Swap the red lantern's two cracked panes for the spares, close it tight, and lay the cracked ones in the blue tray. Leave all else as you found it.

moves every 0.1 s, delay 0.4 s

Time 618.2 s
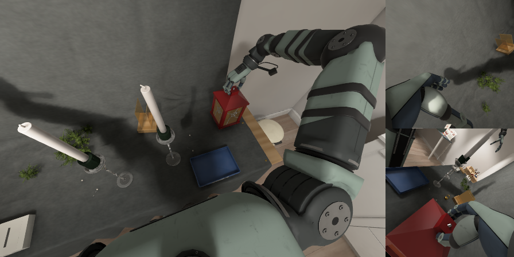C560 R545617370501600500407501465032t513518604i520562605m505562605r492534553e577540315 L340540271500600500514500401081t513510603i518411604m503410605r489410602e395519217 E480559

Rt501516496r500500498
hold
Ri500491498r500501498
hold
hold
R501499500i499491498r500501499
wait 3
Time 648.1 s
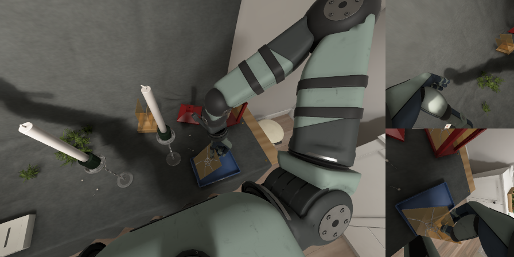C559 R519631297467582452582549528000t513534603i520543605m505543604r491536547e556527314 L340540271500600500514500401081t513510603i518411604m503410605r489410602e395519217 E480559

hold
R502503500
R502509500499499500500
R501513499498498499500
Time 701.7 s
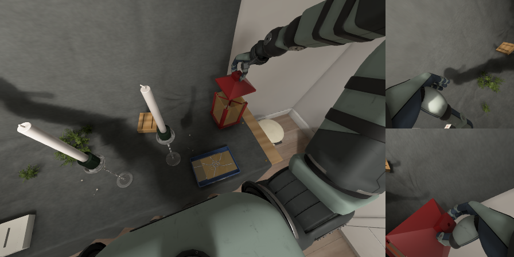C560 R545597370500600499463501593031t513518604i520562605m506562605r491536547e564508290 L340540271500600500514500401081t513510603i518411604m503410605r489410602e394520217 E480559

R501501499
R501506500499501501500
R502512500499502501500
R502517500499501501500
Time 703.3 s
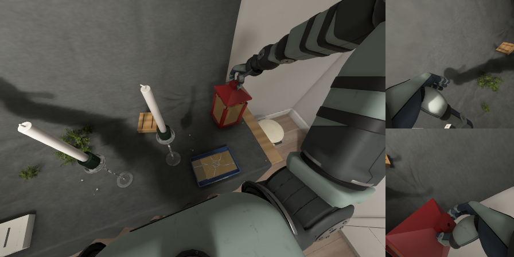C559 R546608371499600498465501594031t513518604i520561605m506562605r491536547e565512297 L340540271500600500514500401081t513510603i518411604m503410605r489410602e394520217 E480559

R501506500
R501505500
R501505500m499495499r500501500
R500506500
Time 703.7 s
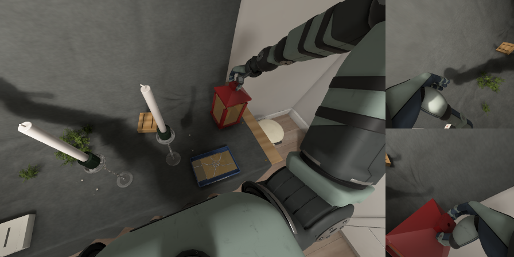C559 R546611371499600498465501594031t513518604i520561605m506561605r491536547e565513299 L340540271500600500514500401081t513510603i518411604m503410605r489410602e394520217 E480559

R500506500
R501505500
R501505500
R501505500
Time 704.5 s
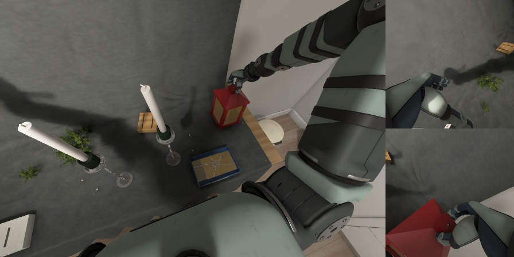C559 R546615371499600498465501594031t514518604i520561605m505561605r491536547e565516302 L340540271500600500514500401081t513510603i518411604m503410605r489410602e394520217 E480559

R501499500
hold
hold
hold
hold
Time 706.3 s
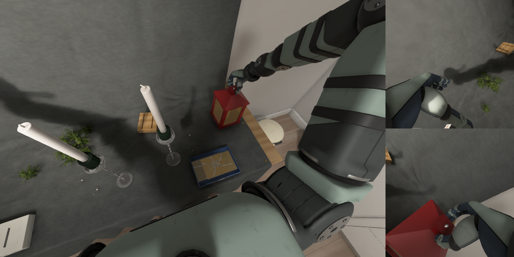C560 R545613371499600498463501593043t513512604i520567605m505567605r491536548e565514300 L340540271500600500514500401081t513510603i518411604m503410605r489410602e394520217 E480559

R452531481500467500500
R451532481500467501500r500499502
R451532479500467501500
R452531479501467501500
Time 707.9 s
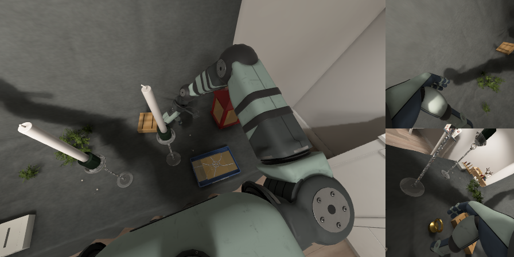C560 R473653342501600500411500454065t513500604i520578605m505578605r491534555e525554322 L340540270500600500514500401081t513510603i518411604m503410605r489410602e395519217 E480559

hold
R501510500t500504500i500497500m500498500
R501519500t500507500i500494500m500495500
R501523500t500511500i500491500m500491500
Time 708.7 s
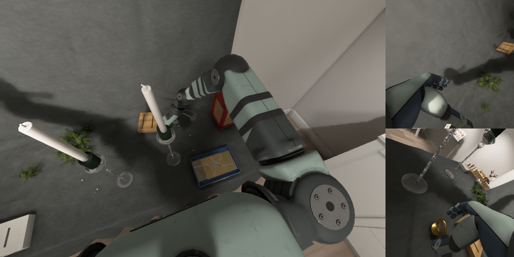C560 R472660342501600500412501452054t513506604i520572605m505574605r491534555e524561323 L340540271500600500514500401081t513510603i518411604m503410605r489410602e395519217 E480559

R501503499t500509500i500495500m500490500
Rt500502500i500496500m500495500
Rt500498500i500499500m501500500
Rt501505499i499496499m500498499r500500499
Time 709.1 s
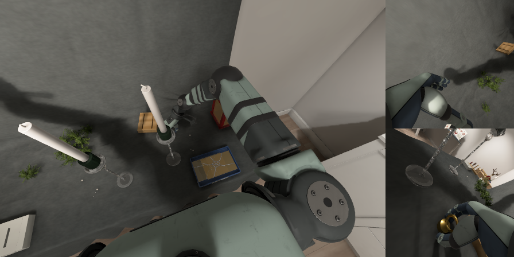C560 R472667342500600500412500452027t513519604i520559605m505560605r491534555e523567323 L340540271500600500514500401081t513510603i518411604m503410605r489410602e395519217 E480559

Rt501512497i499494498m500495498r500500498
Rt502517495i499492498m500493497
Rr500500498
Rt501515496i499491498m500492498r500500498
R501500499500499500500r500500498
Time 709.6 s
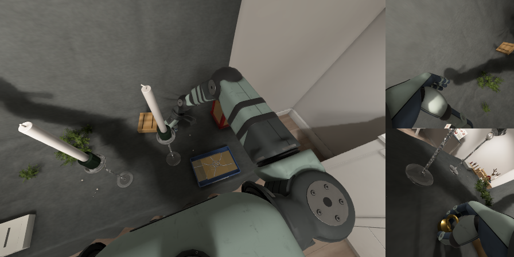C559 R472667342500600500412500452022t513522604i520556605m505556605r491534554e523567323 L340540271500600500514500401081t513510603i518411604m503410605r489410602e395519217 E480559

Rr500500498
Rr500500498
R502498499
R502490499t501516495r500501498
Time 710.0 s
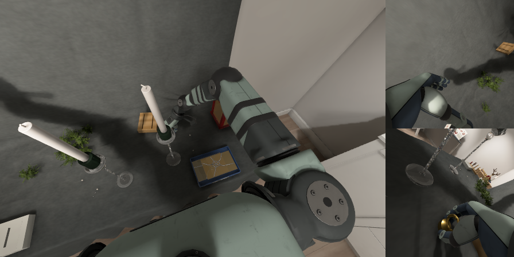C559 R472667342500600500412500452020t513523604i520555605m505556605r491534552e523567323 L340540271500600500514500401081t513510603i518411604m503410605r489410602e395519217 E480559

R501481500
R501474499
R504470498r500501498
R509464496500498500500
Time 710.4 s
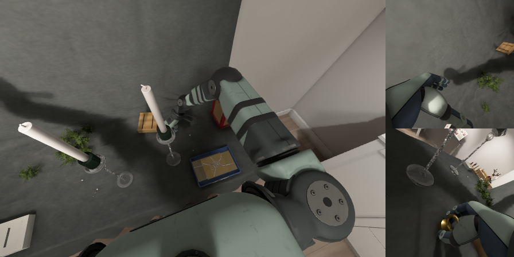C560 R472665342501600500413501452020t513522604i520555605m505555605r491534550e523566323 L340540271500600500514500401081t513510603i518411604m503410605r489410602e395519217 E480559

R515458493499497500500
R522450490499496500500
R527444488500494500500
R529442487500493500500
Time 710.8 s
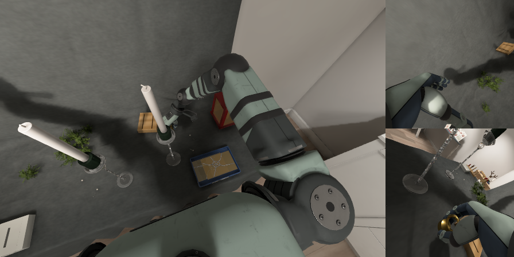C560 R473653341501600501413501451020t513523604i520555605m505555605r491535548e525554322 L340540270500600500514500401081t513510603i518411604m503410605r489410602e395519217 E480559

R531443487499493500500
R535445490499492500500
R540448493499490500500e531469481
R548456499499488500500
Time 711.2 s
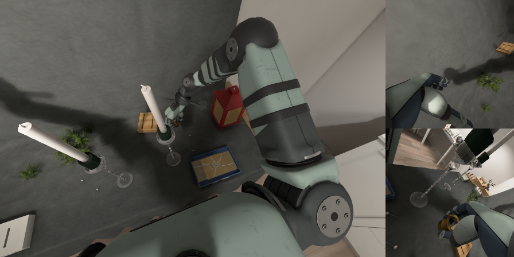C560 R484630337501600501417501444020t513523604i520555605m505555605r491535547e531533315 L340540270500600500514500401081t513510603i518411604m503410605r489410602e395519217 E480559

R554465506499485500500
R559478514500483500500
R561489521500482500500
R559497529499482500500
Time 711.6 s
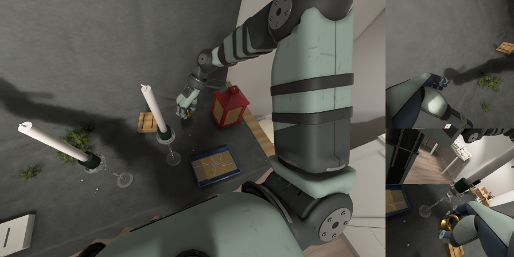C559 R500608334500600500426500433020t513523604i520555605m505555605r491535547e543519307 L340540271500600500514500401081t513510603i518411604m503410605r489410602e395519217 E480559

R556500536499482499500
R548501544500483499500
R540502550500484499500
R532505549500487499500
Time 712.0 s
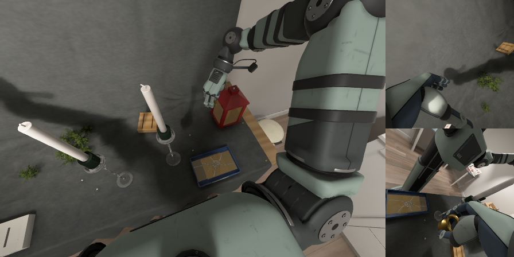C559 R524602343499600500445500416020t513523604i520555605m505555605r491535547e556522310 L340540271500600500514500401081t513510603i518411604m503410605r489410602e395520217 E480559

R524507542500491500500e492548521
R514511526500495500500e486532514
R505512512500497500500e488520508
R502508504
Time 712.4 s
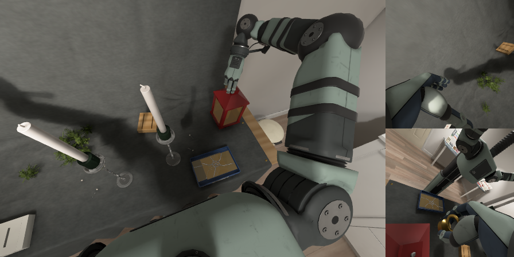C560 R541603363500600500466500406020t513523604i520555605m505555605r491535547e565543320 L340540271500600500514500401081t513510603i518411604m503410605r489410602e394520217 E480559

hold
R501500499501500499500
hold
Rt502515496i499492498m499492496r500501499
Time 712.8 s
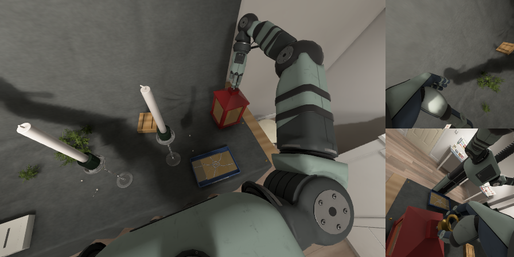C560 R545607371500600499471499404020t513523604i520555605m505555605r491535547e561552324 L340540270500600500514500401081t513510603i518411604m503410605r489410602e395519216 E480559

R501500498
hold
R501500498
R501501496
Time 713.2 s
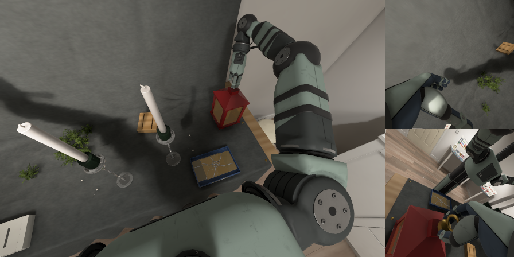C560 R545607371501600500471500404020t513523604i520555605m505555605r491536547e561552324 L340540270500600500514500401081t513510603i518411604m503410605r489410602e395519217 E480559

R501503496e499497499
R501504497e498499500
R501505498e497501501
R501506499
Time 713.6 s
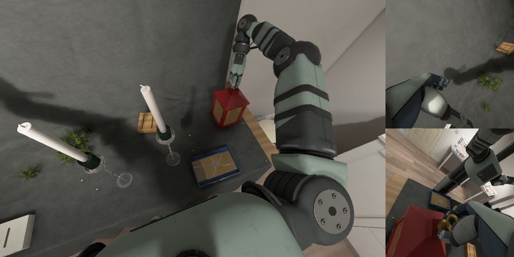C560 R545608370501600500472500404020t513522604i520555605m505555605r491536546e561552324 L340540270500600500514500401081t513510603i518411604m503410605r489410602e395519217 E480559

R501505499
R501505498
R501499498
Rt500515496m500493498
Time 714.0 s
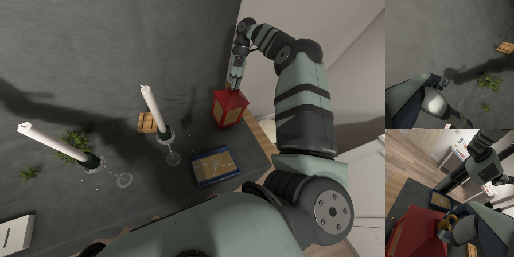C560 R545611370501600500471500404020t513522604i520555605m505555605r491536546e561551324 L340540270500600500514500401081t513510603i518411604m503410605r489410602e395519217 E480559

hold
hold
hold
hold
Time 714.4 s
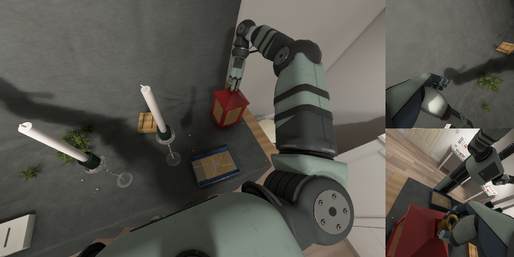C560 R545611370501600500471500404019t514523604i520555605m505555605r491536546e561551324 L340540271500600500514500401081t513510603i518411604m503410605r489410602e395519217 E480559

R501498499500507501500
R501500498501517501500
R501501498501534501500
R501500498500548501500
R501500498500554500500
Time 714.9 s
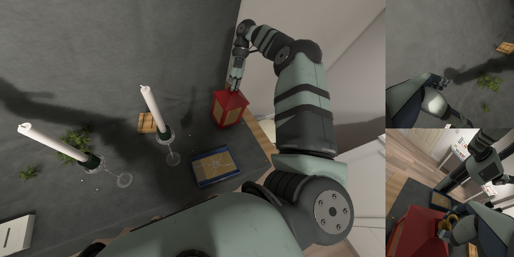C560 R545611370501600500470500404019t513523604i520555606m505556605r491536546e561551324 L340540270500600500514500401081t513510603i518411604m503410605r489410602e395519217 E480559

R501500498500556500500
R500500499500556500500
R500500499500556500500
R500500499500556500500e525478469
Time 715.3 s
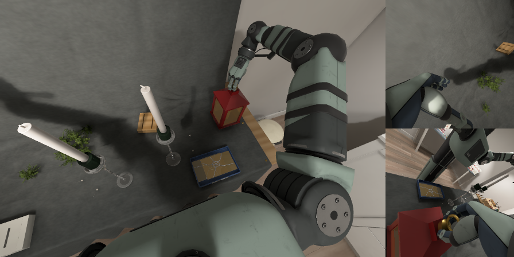C560 R545611370499600500424500435019t513523604i520555605m505556605r491536546e573542318 L340540270500600500514500401081t513510603i518411604m503410605r489410602e394519217 E480559

R500500499500555500500
R500500499500555499500
R501501500500556499500
R501501500500556499500
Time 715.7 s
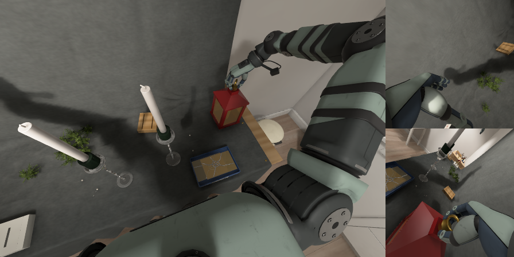C559 R545611370499600500401500513019t512523604i520554605m505556605r491536546e585530305 L340540271500600500514500401081t513510603i518411604m503410605r489410602e394520217 E480559

R501500499500556499500e474482501
R502500499500556499500
R502500500500556499500
R502500500500556499500
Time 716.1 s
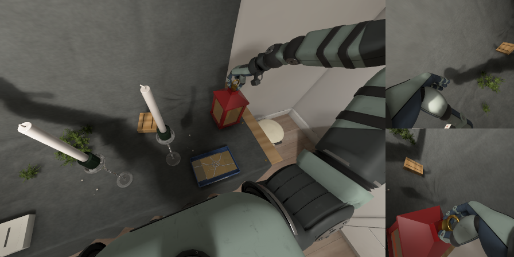C559 R545611370499600500443500582019t512523604i520554605m505556605r491536546e585522297 L340540271500600500514500401081t513510603i518411604m503410605r489410602e394520217 E480559

R502500500500556499500
R502499500501550499500
R502499499501540499500
R502499499500523500500
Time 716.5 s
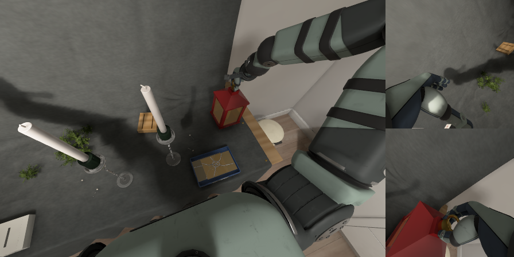C559 R546611370499600500522500598019t512523604i521555605m505556605r491536546e565516302 L340540271500600500514500401081t513510603i518411604m503410605r489410602e395519217 E480559

R503499499500508500500
hold
R502499499500500500500
hold
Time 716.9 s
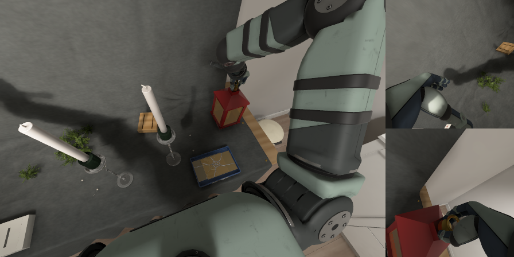C560 R546611370500600500577500564019t512523604i521554605m505556605r491536546e548519307 L340540271500600500514500401081t513510603i518411604m503410605r489410602e395519217 E480559

R502499499500500501500t501512497i499494498m500494498
R501499498500499501500t500504499i500498499m500498499
R500498498500498500500t500499500i500501500m500501500
R500498498500496500500
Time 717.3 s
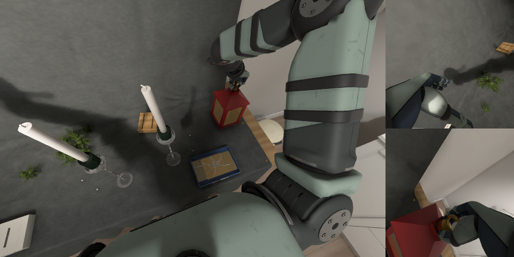C560 R546611370500600500579500561019t512523604i520554605m505555605r491536546e548520308 L340540270500600500514500401081t513510603i518411604m503410605r489410602e395519217 E480559

R500498498500494500500t500499500i499501500
R501499499500486500500t500499500m500501500
R501500499500475501500t500497500i500502500m500502500
R501500499500461501500t500494500i500507500m500507500r500499503
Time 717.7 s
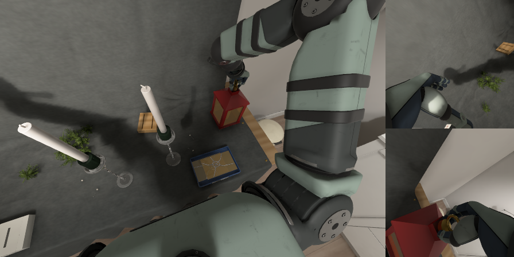C560 R545611370500600500578500563022t513522605i521556605m505557605r491536546e548519307 L340540270500600500514500401081t513510603i518411604m503410605r489410602e395519217 E480559

R502500499500450501500t500493500i500510499m500509499r500498505e556498485
R502501498500445501500i499507499r500498506
R502501499500444501500i499502500m501502500r500498505
R501500500500443501500r500499504
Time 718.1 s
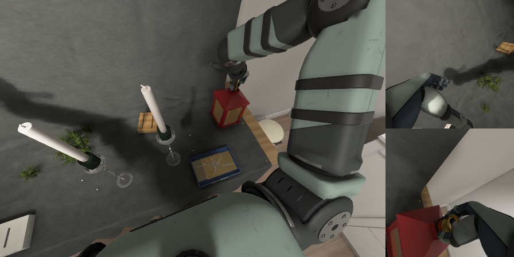C560 R545611370500600500557500582026t512520604i521558606m505559606r491536546e558516303 L340540270500600500514500401081t513510603i518411604m503410605r489410602e395519217 E480559

R500499500501443501500
R500499500501443501500m500499500r500500502
R501500499500444501500
R502500499500444501500
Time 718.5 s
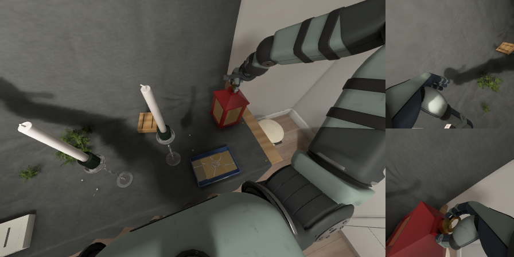C559 R545611370500600500480500598040t512514604i520566605m505566605r491534553e582520297 L340540271500600500514500401081t513510603i518411604m503410605r489410602e394520217 E480559

R501499500500444501500
R501499500501444500500
R501500499500444500500
R501499498500444500500
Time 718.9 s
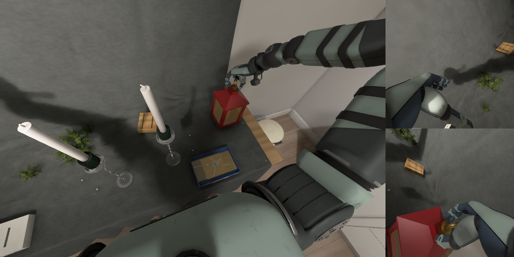C559 R545611370499600500414500551039t512514604i520565605m505565605r491533555e586528302 L340540271500600500514500401081t513510603i518411604m503410605r489410602e394520217 E480559

R501499498500444500500
R500499498500444500500
R500500498499447500500e465529521
R501499498499459500500
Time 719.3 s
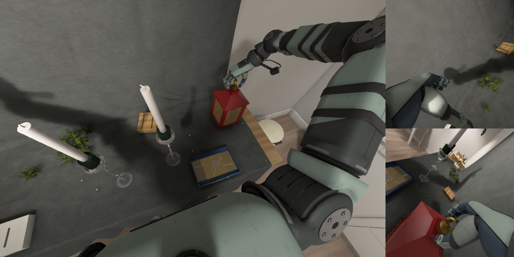C560 R545611370500600501405500470039t512514604i520565605m505565605r491533555e576539315 L340540271500600500514500401081t513510603i518411604m503410605r489410602e394520217 E480559

R500499498500473500500
R501499498500487500500
R502499498500496500500
hold
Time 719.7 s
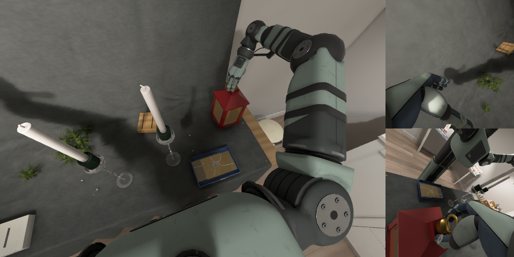C560 R545611370499600500456500410039t512514604i520565605m505565605r491533555e563550323 L340540270500600500514500401081t513510603i518411604m503410605r489410602e395519217 E480559

R501500499
hold
hold
R500500498
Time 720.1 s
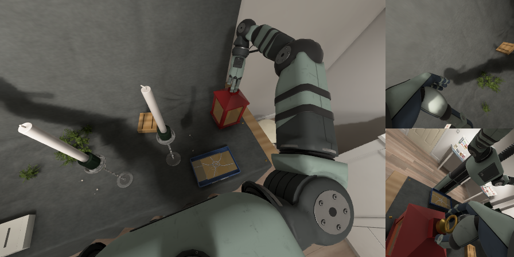C560 R545611370499600500472500404039t512514604i520565605m505565605r491533555e561551324 L340540270500600500514500401081t513510603i518411604m503410605r489410602e395519217 E480559

R500500497
hold
hold
hold
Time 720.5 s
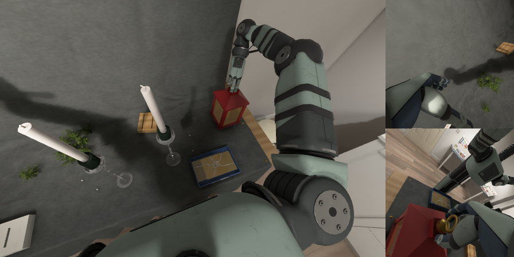C560 R545611370499600500472500404039t512514604i520565605m505565605r491533555e561551324 L340540270500600500514500401081t513510603i518411604m503410605r489410602e395519217 E480559

Rt500504500i500496500m500497500
Rt500507500i500493500m500493500
Rt500510500i500490500m500490500
Rt500504500i500495500m500495500
Rt500499500i500494500m500495500
Rt500503499i500498499m500499499
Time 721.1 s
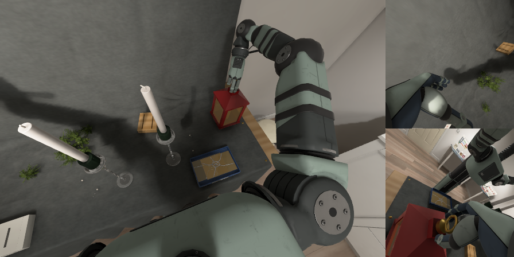C560 R545611370499600500472500404036t512515605i520563605m505564605r491533555e561551324 L340540270500600500514500401081t513510603i518411604m503410605r489410602e395519217 E480559

Rt501511498i500495499m500496499r500501498
Rt502518496i499493498m500494498r500500497
Rt502518495i499492498m500494498
Rt502518495i499490497m500494498r500500498
Ri499489497r500500498
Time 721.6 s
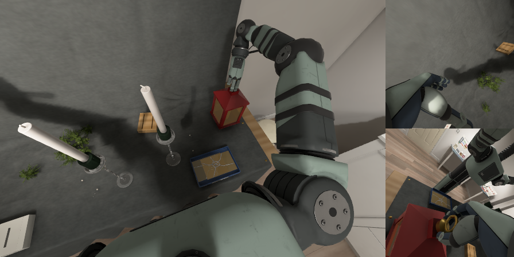C560 R545611370499600500472500404023t512520604i520556605m505555605r491534555e561551324 L340540270500600500514500401081t513510603i518411604m503410605r489410602e395519217 E480559

Rr500500498
Rr500500498
R501499498500512500500r500501498
R501500499500534500500
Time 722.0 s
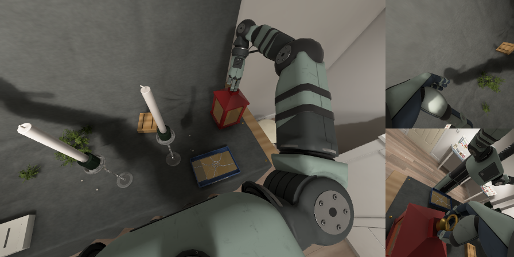C560 R545611370499600500472500404019t513522604i520556605m506553604r491534552e561551324 L340540270500600500514500401081t513510603i518411604m503410605r489410602e395519216 E480559

R501500500500550500500r500501498
R502500499500556500500
R502501499500557500500
R502501499500557500500t506517495r500501498
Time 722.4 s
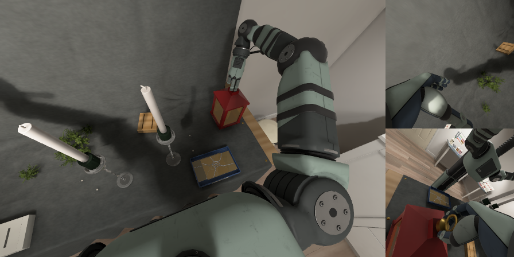C560 R545611370499600500451500413018t511522604i521555605m506552604r491535549e565548322 L340540270500600500514500401081t513510603i518411604m503410605r489410602e395519216 E480559

R502501499500557500500
R502501499499557500500e527478469
R502501498499556500500
R502501497500556499500t508517495
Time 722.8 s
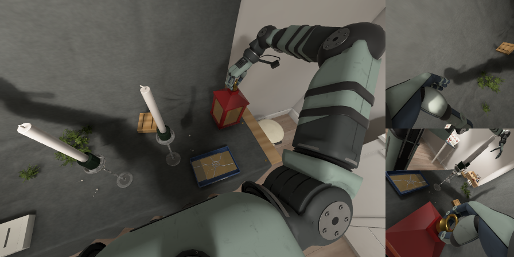C560 R545611371499600501403500478018t509523604i521554605m506552604r491535548e578536312 L340540270500600500514500401081t513510603i518411604m503410605r489410602e394519217 E480559

R502502497500557499500
R502502497499557499500
R501501496499557499500
R501501496500556499500
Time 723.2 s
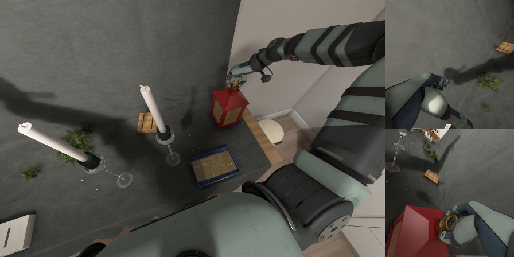C559 R545611371499600500418499557018t510523604i521554605m506552604r491536547e587527300 L340540271500600500514500401081t513510603i518411604m503410605r489410602e394519217 E480559

R501501496500556499500e451485514
R501501497500557499500
R500501497501553499500i497488496
R500500498501546499500
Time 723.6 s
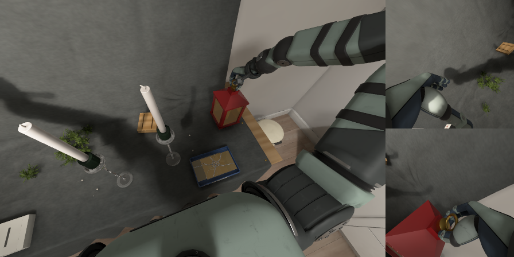C559 R546611371499600500487500599018t512523604i521555605m506552604r491536547e579519298 L340540271500600500514500401081t513510603i518411604m503410605r489410602e394520217 E480559

R500500498500537500500
R501500499500527500500
R501500499500517500500
R501500499500508500500
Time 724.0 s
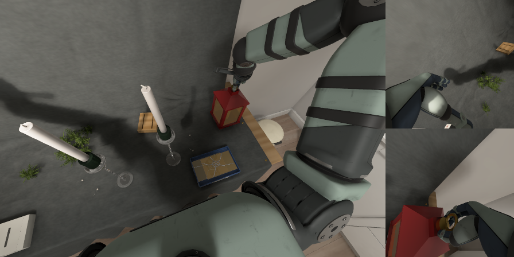C559 R547611370500600500559500581018t513523604i520556605m505552604r491536547e557517305 L340540271500600500514500401081t513510603i518411604m503410605r489410602e395519217 E480559

Rt504514496i499489497m499498499
Rt503511497i499491497m500499499
hold
hold
